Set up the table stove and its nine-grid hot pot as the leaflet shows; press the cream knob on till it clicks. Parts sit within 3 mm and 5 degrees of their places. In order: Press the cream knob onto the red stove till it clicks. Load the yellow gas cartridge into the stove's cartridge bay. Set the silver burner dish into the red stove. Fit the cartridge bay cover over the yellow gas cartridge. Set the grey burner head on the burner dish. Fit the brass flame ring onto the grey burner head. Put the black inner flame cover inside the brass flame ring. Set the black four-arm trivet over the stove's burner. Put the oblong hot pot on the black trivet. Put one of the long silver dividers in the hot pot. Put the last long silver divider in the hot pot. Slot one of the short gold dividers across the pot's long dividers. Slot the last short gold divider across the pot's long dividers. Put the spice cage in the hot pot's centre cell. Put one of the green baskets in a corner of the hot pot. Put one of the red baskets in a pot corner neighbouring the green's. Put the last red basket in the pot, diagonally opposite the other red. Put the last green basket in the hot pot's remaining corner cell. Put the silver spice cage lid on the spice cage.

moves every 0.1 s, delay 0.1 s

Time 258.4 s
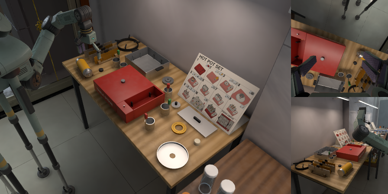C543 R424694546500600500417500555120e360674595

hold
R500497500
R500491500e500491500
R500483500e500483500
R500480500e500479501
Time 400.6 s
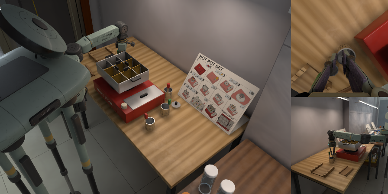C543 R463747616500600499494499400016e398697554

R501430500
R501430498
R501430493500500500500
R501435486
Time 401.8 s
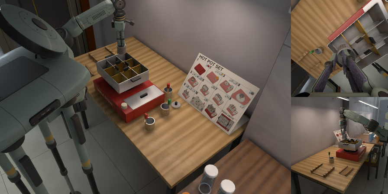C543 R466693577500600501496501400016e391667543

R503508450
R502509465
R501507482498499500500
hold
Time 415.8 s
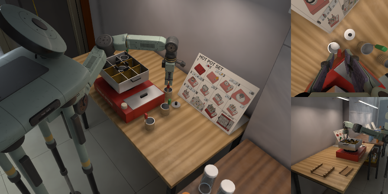C543 R537733536500600500485500401030e448677544

R500524500
R500520500
R500514500
R500507500
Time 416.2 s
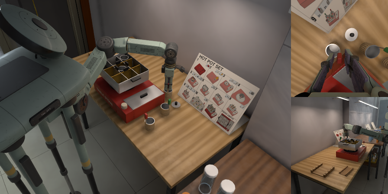C543 R537742536500600500485500401030e448681546

hold
R500500500
R500500500500500499470
hold
hold
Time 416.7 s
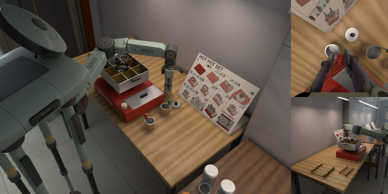C543 R537743536500600500485500401030e447682546

hold
hold
hold
hold
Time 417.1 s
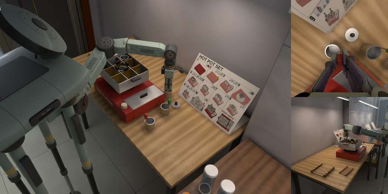C543 R537743536501600500485500401014e447682546

hold
hold
hold
R499486500500499500500
R498470501500497500500
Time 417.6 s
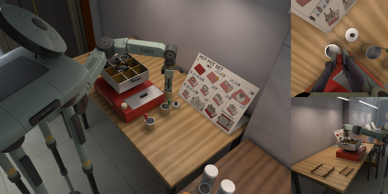C543 R537743536500600500485500401013e447682546

R495452502500490500500
R490442504500482501500
R486435506500475500500e491478494
R483434507500471500500e490479493
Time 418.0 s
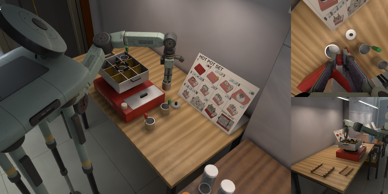C543 R534723537500600500503500400013e445674543

R482435508500468500500e490474490
R482438507500467501500e494478490
R481447507500466501500e493482492
R481460508500465501500
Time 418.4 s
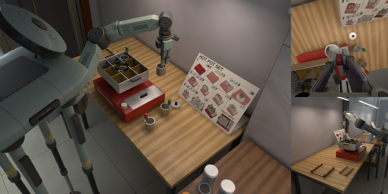C543 R527696540501600500546500411013e441665540

R480475508500464500500e486488497
R479486508500463500500e484497503
R479495509500463500500e481498504
R479498509500462501500e480495502
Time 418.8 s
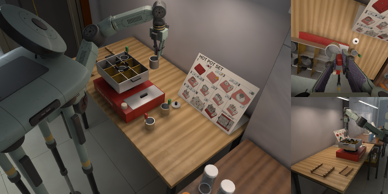C543 R519687543501600501584500446013e436660539

R480499508500463501500e482501504
R480499508500464500500e482502504
R480500509500463500500e481499503
R480498508500464500500e483501504
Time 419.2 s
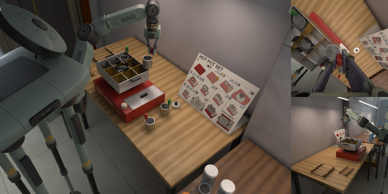C543 R510687547500600501600500495013e428660541

R480498507499464500500e483501503
R479501509499463500500e480498500
R482504508500468501500e482498500
R486506505500474501500e488506505
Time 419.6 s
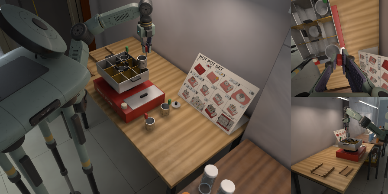C543 R502687550500600501589499545013e419659541

R492506503500484501500e494509506
R497503502500494500500
hold
R500500500
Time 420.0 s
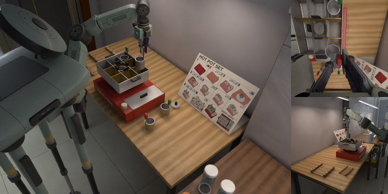C543 R499688551500600501579500561013e416661543

hold
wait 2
R500508499
R500517499
R499523499
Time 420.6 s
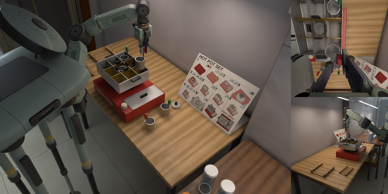C543 R499689551500600501579500561013e416662543

R500523500499500500500
R500523500
R500522500
R499523500
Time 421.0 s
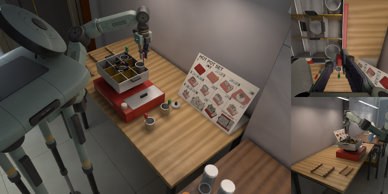C543 R499699551500600500579500561013e414666546

R500521500
R500517500
R500511500
R500506500
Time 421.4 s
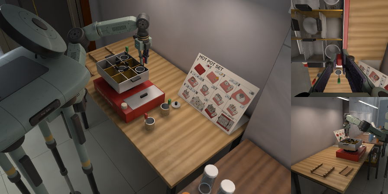C543 R499707551500600500579500561013e412669547

hold
hold
R500500500500500500511
hold
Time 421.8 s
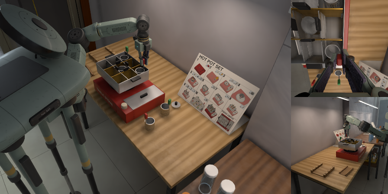C543 R499709551499600500579500561013e412670548

hold
hold
R500500500
hold
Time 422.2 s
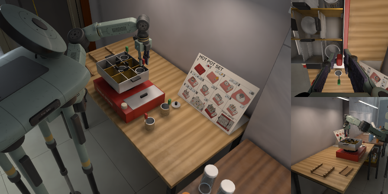C543 R499709551499600500579500561024e412670548

R500494500
R500482500
R500471499
R500466499500501500500e507488494
R499469494500501500506e507489494
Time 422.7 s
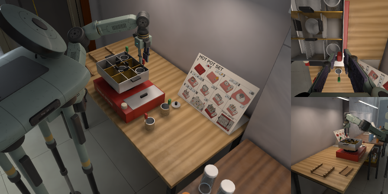C543 R499702551500600500579500561024e413667546

R499475488500502500500
R498488477500503500500
R496503467500504500500
R495520462500505500500
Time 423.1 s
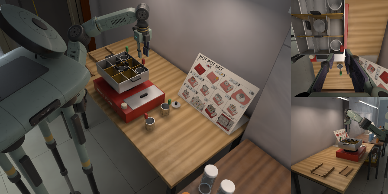C543 R498692546500600500581500559030e414663544

R495535463499505500500
R496542471499504501500
R498540484
R500529494e498514507
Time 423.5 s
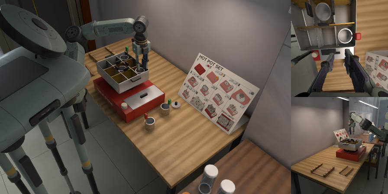C543 R497704532500600500585500553030e410665545

R500515498
hold
hold
hold
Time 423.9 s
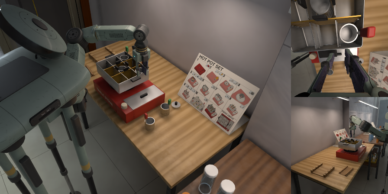C543 R497712530499600500585501553030e410669547

B495496500
B487489500
B477480500
B467472500
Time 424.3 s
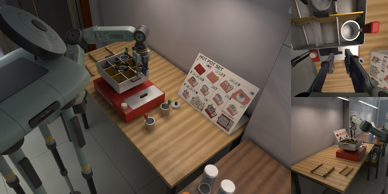C543 R497712526499600500585501553030e410669544

B460466500
B456462501
B453459501
B453460500
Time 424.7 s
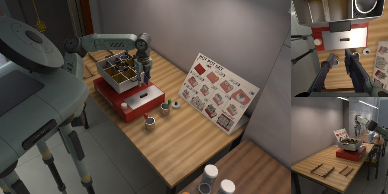C543 R499712505499600500585501553030e413669525

B455461500
B461466500
B467472500
B474478500
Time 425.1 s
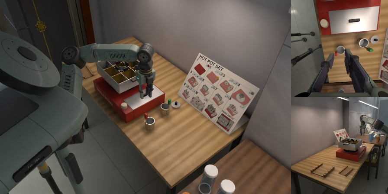C543 R502712481499600500585501553030e416669501

B484486500
hold
hold
hold
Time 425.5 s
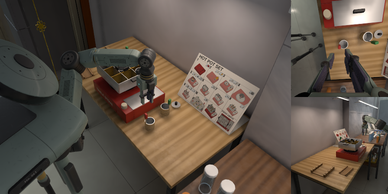C543 R503712473499600500585501553030e417669490

hold
hold
hold
hold
R500503500
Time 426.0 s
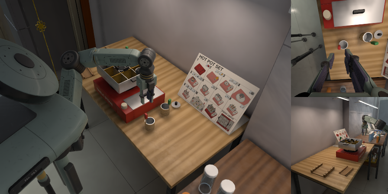C543 R503712474499600500585501553030e417669491

R500508499
R499524499
R499539498
R499543499500500499500
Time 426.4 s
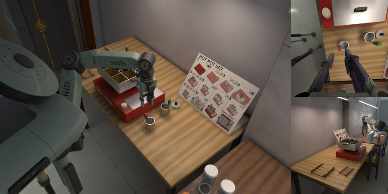C543 R503718474499600500585501553030e416670492

R500535499
R500520499
R500509499
hold
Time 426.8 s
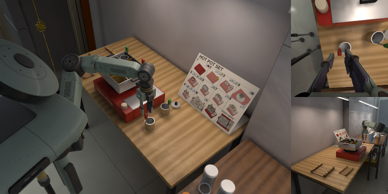C543 R503731473500600500585500553030e415676494

hold
hold
R500508501500501500500
R500517501e500511504
R500524501500501500500
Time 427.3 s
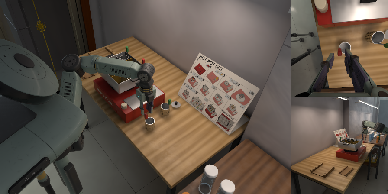C543 R503732473500600500585500553030e415676494

R500524500
R500519500
R500514500
R500508500
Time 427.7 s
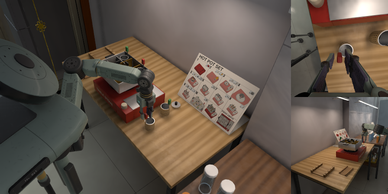C543 R503741473500600500586500552030e415681496

hold
hold
R500499500500500500470
hold
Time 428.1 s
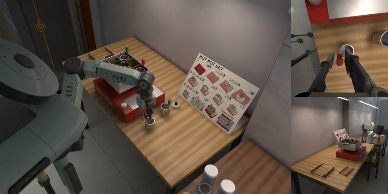C543 R503743473500600500586500552030e415682496

hold
hold
hold
hold
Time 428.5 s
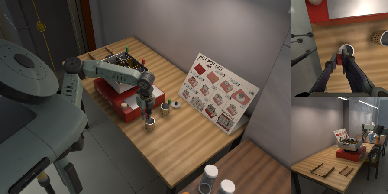C543 R503743473500600500586500552014e415682496

hold
hold
R500486501
R500470501
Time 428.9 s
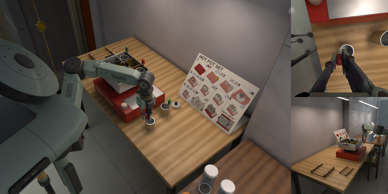C543 R503743473500600500586500552013e415682496

R498451503
R494440507e494478491
R487435515500499500500e488479490
R480439524e483482490
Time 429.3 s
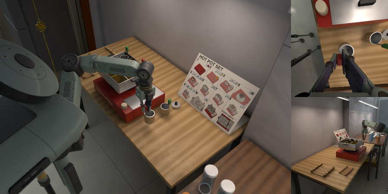C543 R502725475500600500586500552013e414675493

R472445534e477486490
R466452541500499501500e475490491
R462459546500498501500e474494492
R460463547e477495492
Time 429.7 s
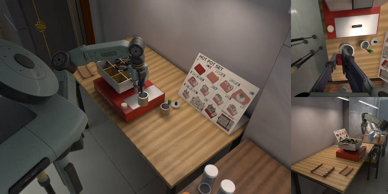C543 R492703487501600500585500553013e405669489

R460466548501498501500e481495492
R459466549
R458471551501498500500e486488489
R457477552500498500500e486483485
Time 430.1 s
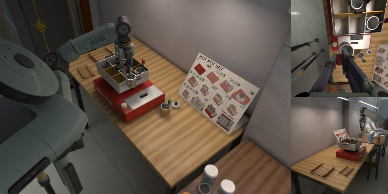C543 R475688506500600500584500555013e397667486

R455485554501498501500e489484486
R454491555501498501500e493489490
R454499556501498501500e497496496
R453505557501498500500e500501501
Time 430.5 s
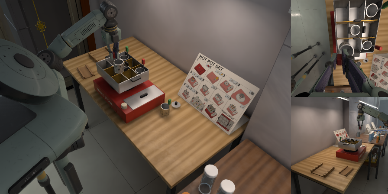C543 R458680527500600499582500557013e393661481

R455511555501498501500
R459515550501498501500
R468518539
R478518526
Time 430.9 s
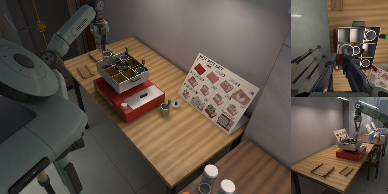C543 R440683549501600499581500559013e394663483

R489512513
R496506505
hold
R500501500
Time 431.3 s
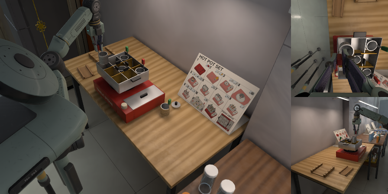C543 R434688556500600499581500559013e395666485

hold
hold
R500509499500499500500
R500518499501498500500
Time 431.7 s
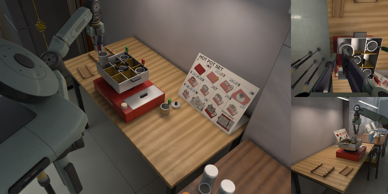C543 R434688556500600500580500559013e394666485

R500523500
R500523500500499500500
R501523500
R500523500
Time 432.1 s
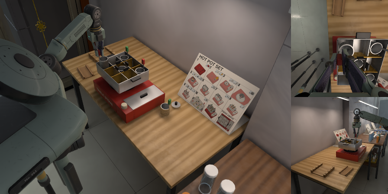C543 R434698556499600500579500561013e389670485

R499523500
R500521500
R500517500
R500511500
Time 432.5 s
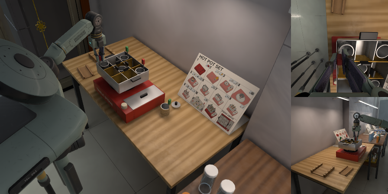C543 R434707556499600500579500561013e386674485

R500505500
hold
hold
R500501500500500500511
hold
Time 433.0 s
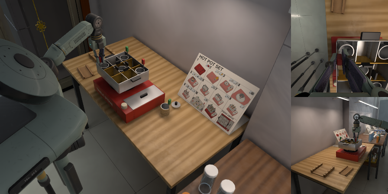C543 R434709556500600500579500561013e384675485

hold
hold
hold
hold
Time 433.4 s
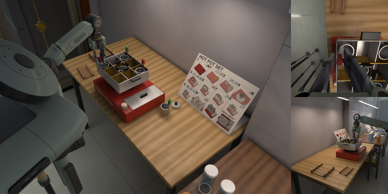C543 R434709556500600500579500561024e384675485

R500494500
R500484500
R501474499
R501469499
R504467498500502500506
